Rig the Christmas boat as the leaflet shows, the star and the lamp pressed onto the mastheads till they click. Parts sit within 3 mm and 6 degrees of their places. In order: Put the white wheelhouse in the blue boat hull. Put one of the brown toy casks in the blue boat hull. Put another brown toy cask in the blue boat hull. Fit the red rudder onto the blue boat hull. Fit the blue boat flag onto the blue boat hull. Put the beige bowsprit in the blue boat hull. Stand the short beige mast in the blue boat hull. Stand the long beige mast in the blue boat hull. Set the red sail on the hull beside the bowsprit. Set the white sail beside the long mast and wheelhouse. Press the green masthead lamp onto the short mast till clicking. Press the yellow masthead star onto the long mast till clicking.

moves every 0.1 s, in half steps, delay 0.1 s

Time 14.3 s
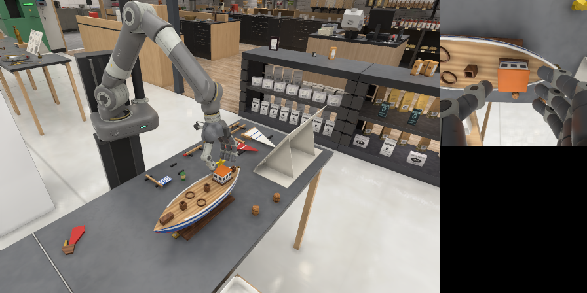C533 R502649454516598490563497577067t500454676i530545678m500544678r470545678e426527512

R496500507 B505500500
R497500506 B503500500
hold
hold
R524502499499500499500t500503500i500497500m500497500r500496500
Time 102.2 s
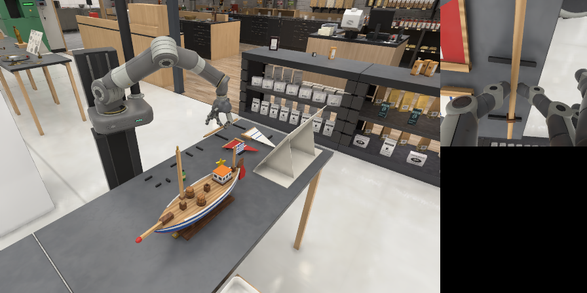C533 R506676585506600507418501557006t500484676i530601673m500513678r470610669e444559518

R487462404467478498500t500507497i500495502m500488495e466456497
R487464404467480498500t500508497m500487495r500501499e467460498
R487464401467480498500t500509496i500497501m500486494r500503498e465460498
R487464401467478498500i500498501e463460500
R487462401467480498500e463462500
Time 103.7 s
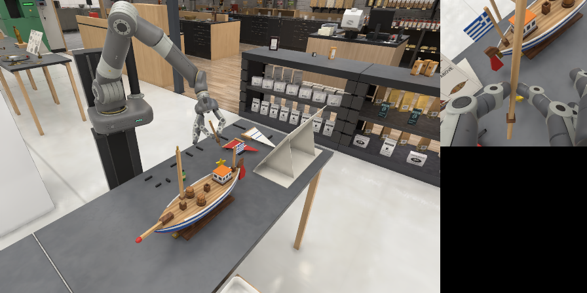C533 R496645502533570437406527481005t500485675i530595676m500513678r470604673e410529513

R484464404469480497500e460484494
R484464401469480497500e460486491
R484466401469480497500
R484466401469478497500
R485466402469478497500
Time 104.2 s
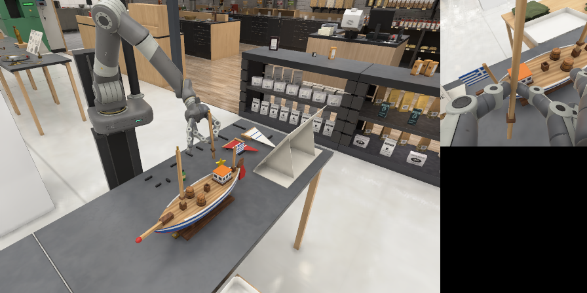C533 R492635474548549427413520455005t500485675i530595676m500513678r470604673e399525510

R485466402469480497500
R485466399469480497500
R485468402470478496500e465510456
R485468408473480496500e464514452
R486474421476484496500e471514459
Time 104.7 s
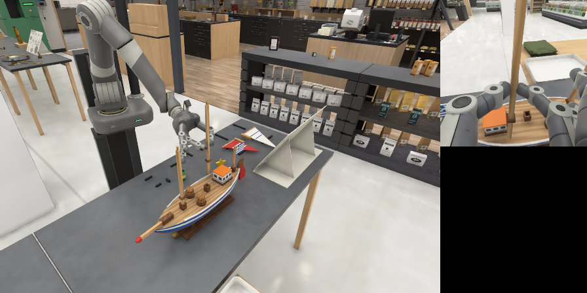C533 R488625447564526428424506435005t500485675i530595676m500513678r470604673e389525503

R491482442482488498500e480512469
R496488465489492497500e486508480
R499494484e493504490
Rt500507498m500488495e499502496
Rt500504499m500492497
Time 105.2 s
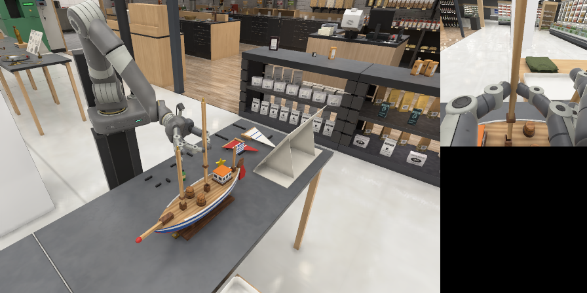C533 R487621436570517431430499428005t500485675i530595676m500513678r470604673e384528496

Rt500503499i500503499m500494498r500505497
R500504500499500501500i500505498r500506496
R506512500i500505497r500507496
R508516500i500504498m500493497
R504516499
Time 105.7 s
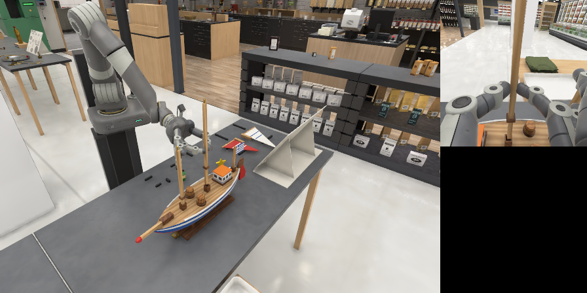C533 R488623436570517431430498429006t500484676i530599674m500513678r470609670e385528495

R500514500i500503499r500500499
R499514501r500497502
R500518500
R500520500r500495503
R500520500r500497501
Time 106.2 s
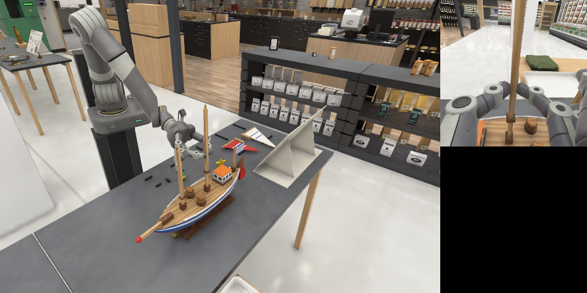C533 R488628436570517431430498429006t500484676i530603673m500513678r470608670e387532490

R500520500
R500516500r500498501
hold
hold
Rt500503499m500495498
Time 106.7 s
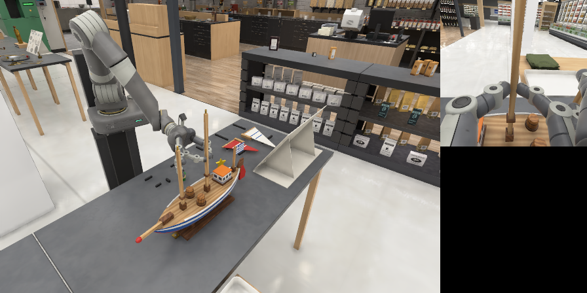C533 R488631436570517431430498429006t500484676i530603673m500513678r470604672e388535487

Rt500501500m500498500r500501500
Rt500499500m500501500r500501499
Rt500498500m500502500
Rt500496500m500503500
Rt500495500m500504500
Rt500494500i500511493m500507500r500510494
Ri500516489r500515490
Ri500516489r500516489
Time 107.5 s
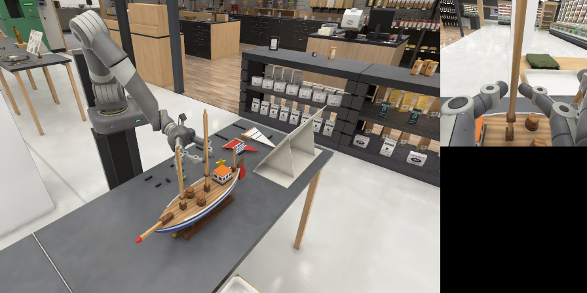C533 R488631436570517431430498429018t500478676i530607670m500519679r470608669e388535487

Ri500513490r500512491
Rr500507494
Ri500505496r500504497
Rr500502498
Ri500501499
hold
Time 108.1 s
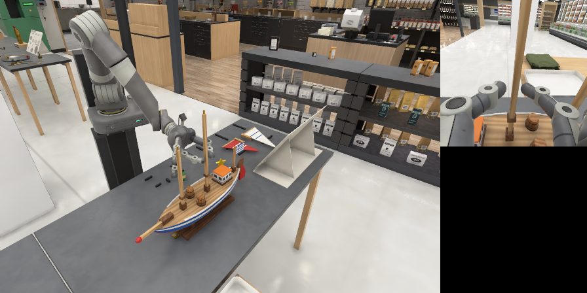C533 R488631436570517431430498429023t500476676i530624657m500522679r470624657e388535487

hold
R483496517i500501499
R467494535t500497500m500503500
R464494552503500503500t500488500m500512500
R477502562506500506500t500480500m500520500
R505518574511500511500t500474500m500525500
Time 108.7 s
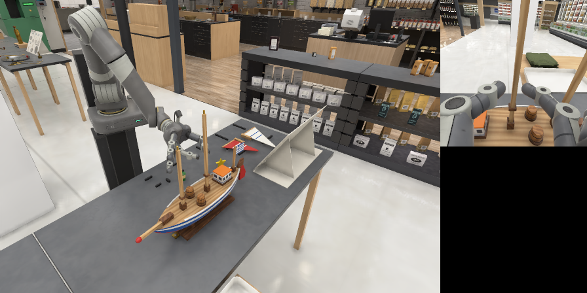C533 R482630443570518431430498428028t500473676i530624657m500525679r470624657e386531491

R528530582515502516500t500471499m500527499
R535534589517502517500t500470499m500528499
R530532591518500519500t500473499m500529499
R522532591518500519500t500474500m500526500
R518532592520502517500t500483500
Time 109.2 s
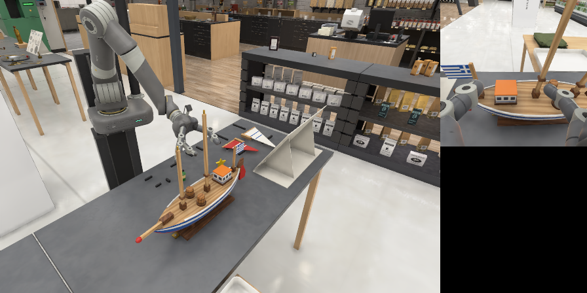C533 R487638466566537434430498429105t500436676i530624657m500564678r470624657e393527501

R522534591520502517500t500488500
R528534591518500519500t500492500e531504517
R529534589518500519500e534508512
R531534588518500519500t500498500e537512512
R531534588518500519500e541516510
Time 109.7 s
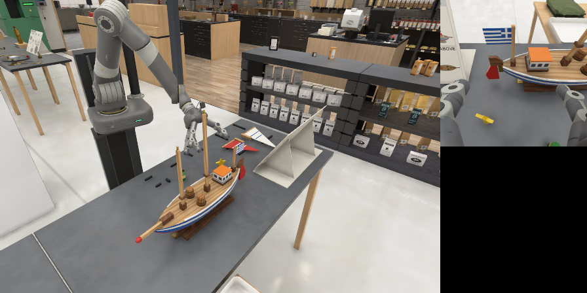C533 R494648491557558442429499429142t500416676i530624657m500581678r470624657e402527508

R529534589520500517500e544518507
R529534589520500517500e545524503
R531536588520500517500
R531536588520500517500
R529534589518500519500
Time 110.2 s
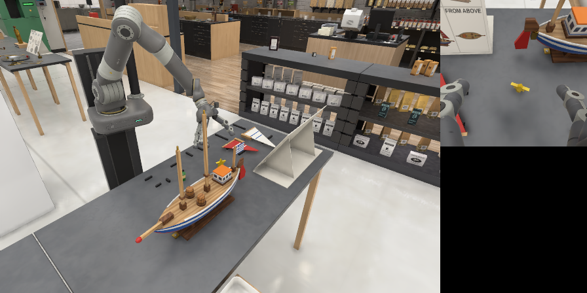C533 R502658517546576453429500430142t500416676i530624657m500581678r470624657e415534510

R529534589518500519500e555542499
R531534588520500517500e555548496
R531536585520500517500e554552503
R529534586518500516500e554554509
R528532582518500516500
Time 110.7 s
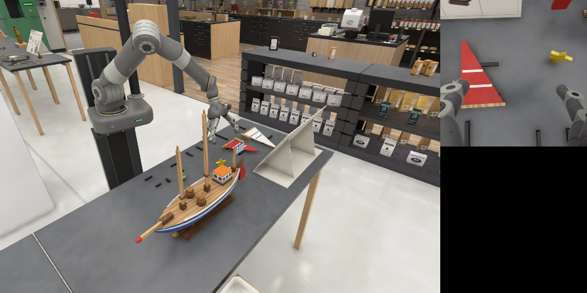C533 R509669542531589467428499430142t500416676i530624657m500581678r470624657e431546512

R525530574517500514500
R519524557513500510500
R512516538508500506500
R506508520506500503500
hold
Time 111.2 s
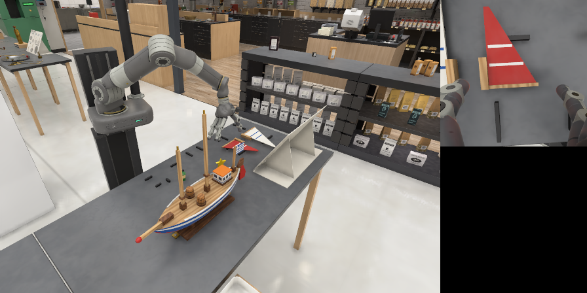C533 R515676560519596479428499431142t500416676i530624657m500581678r470624657e442558516

hold
hold
R501516499
R501536499
R501544499
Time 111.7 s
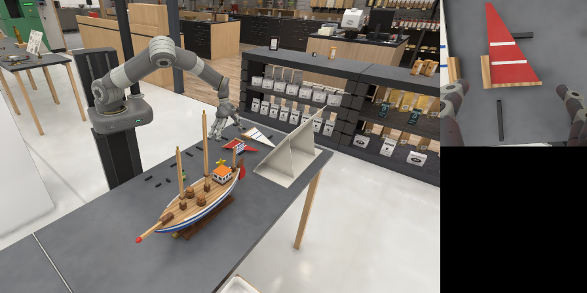C533 R516678561519596480428500431142t500416676i530624657m500581678r470624657e443559515

R501540496
R500534497501500499500
R499528499e509518494
R499524501e509518497
R499520501e507514501
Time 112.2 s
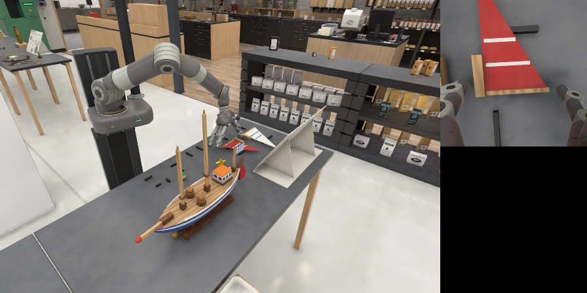C533 R516688561519596480428500431142t500416676i530624657m500581678r470624657e447565515

R500512500e504508501
Re503502500
hold
Rt500505500m500496500
Rt500512500m500489500
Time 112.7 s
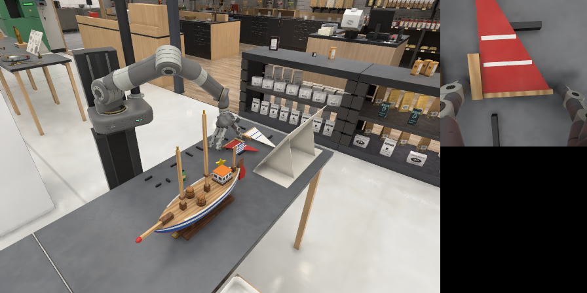C533 R516691561519596480428500431142t500416676i530624657m500582678r470624657e448567516

Rm500488500
Rt500509500m500489500
Rm500499500
Rt500501502i500498502m500490502r500498502
Rt500508503i500493506m500478503r500493506
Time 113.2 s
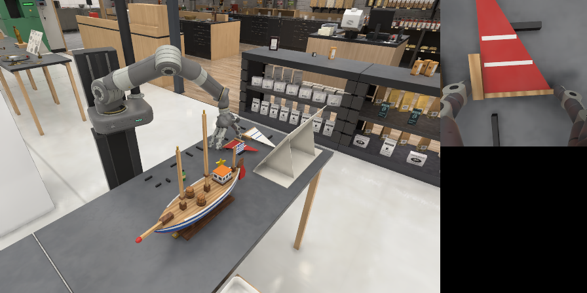C533 R516691561519596481428500431125t500425676i530624657m500573678r470624657e448567515

Rt500514503m500468502
Rt500515502i500492506m500470501r500492506
Rt500519501i500492506m500469500r500492506
Ri500492506r500492506
Ri500492505r500492505
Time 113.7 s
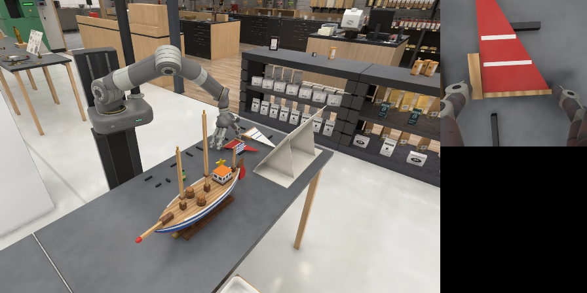C533 R516691561519596480428500431122t500425677i530615664m500570679r470615664e448567516

Ri500492505m500469500r500492505
R500500500i500492505r500492505
R500488500i500492505r500492505
R500474500i500492505r500492505
R500452500
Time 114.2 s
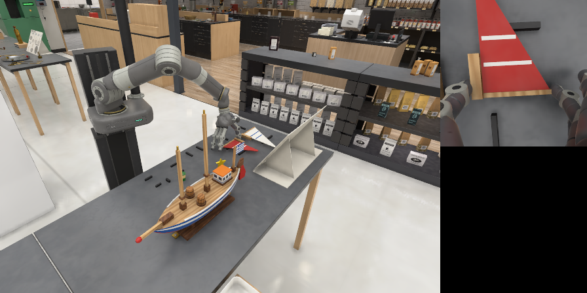C533 R516690561519596480428500431122t500425676i530604672m500570679r470604672e447566516

R499434499499500499500
R493418484496500496500e463450491
R487412467494500494500
R478424443492500489500
R471440425486500483500
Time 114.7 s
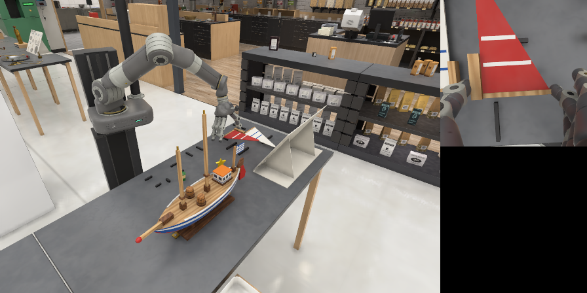C533 R514671557522595478428501431122t500424676i530598676m500569678r470598675e438554513

R467448415483502483500
R467450412483502483500e429440491
R467450412483500483500e427444494
R467450415483500483500e426444502
R467452415485500482500e426448511
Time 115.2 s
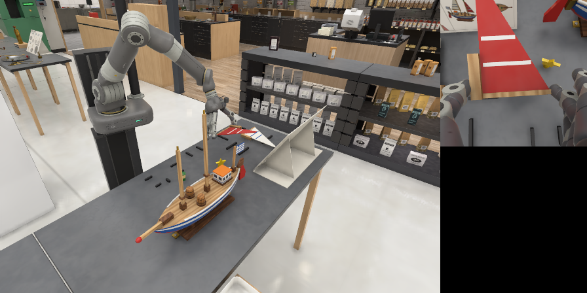C533 R506656534538586465428504430122t500424676i530598676m500569678r470598675e418536510

R467452415483502480500e426452516
R467452415482502481500
R467452415483500483500
R468452414485500482500
R467452412485502482500
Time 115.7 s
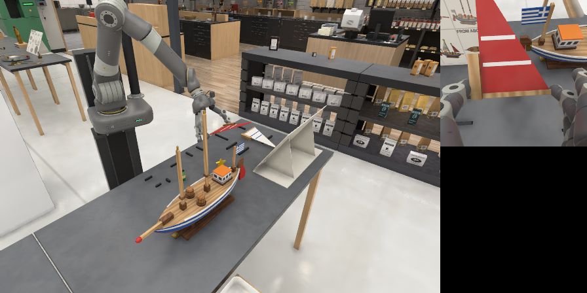C533 R497642510552571453429506430122t500424676i530598676m500569678r470598676e397522515

R467452412482502481500
R468452414482500481500e450482527
R474450414485500482500e457488517
R481450412485500482500e467492510
R486450412485500482500
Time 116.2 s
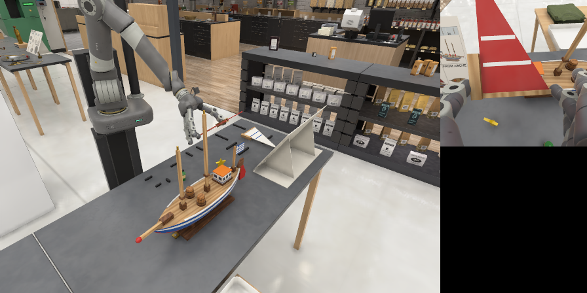C533 R489628485563553444430508429122t500424676i530598676m500569678r470598676e382516523

R486452409485502482500
R481452409483502480500
R475452409483500480500
R467454412483500480500
R461454415483500480500
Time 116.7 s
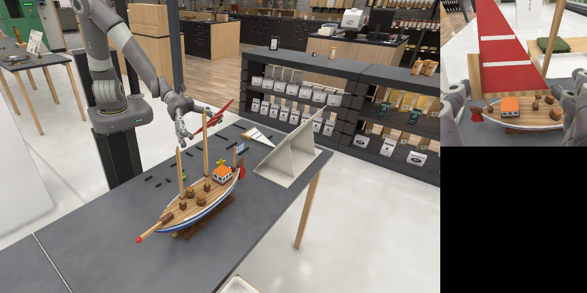C533 R485614459571532437432509428122t500424676i530598676m500569678r470598676e375515522

R454454419483500480500
R450456420483500480500
R452454420482500479500
R458452418482502479500
R462454413483502480500
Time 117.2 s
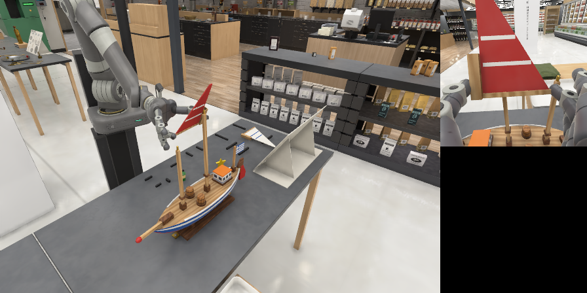C533 R472600437575509434434510426122t500424676i530598676m500569678r470598676e368517514

R467452412483500480500e462528433
R469452412483500480500e461534432
R468456411483500480500
R470472412483500480500
R471494419485502482500
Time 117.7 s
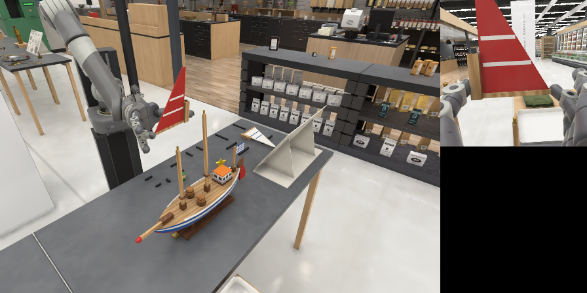C533 R463587412574484435436511424122t500424676i530598676m500569678r470598676e359525497

R481536449490502487500
R493572482
R501570499499500499500
R501550501
R501526501
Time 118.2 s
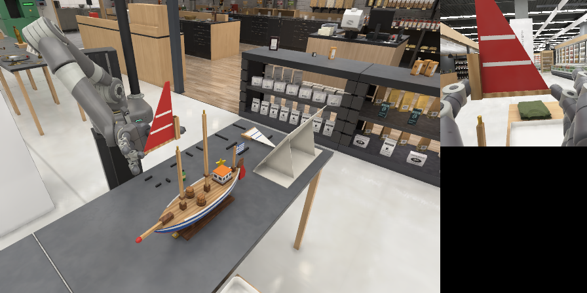C533 R459597400572473436436511424122t500424676i530598676m500569678r470598676e353541477

hold
hold
hold
R497508503500502500500
R496518504499504499500
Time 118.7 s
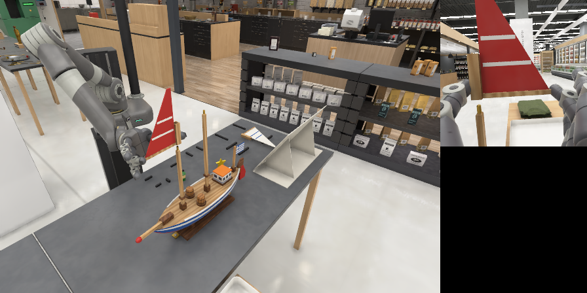C533 R459600400572473436436511424122t500424676i530598676m500569678r470598676e353544474

R499522504
R500524500
R500522500
R500522500e506516486
R499524499e506516486
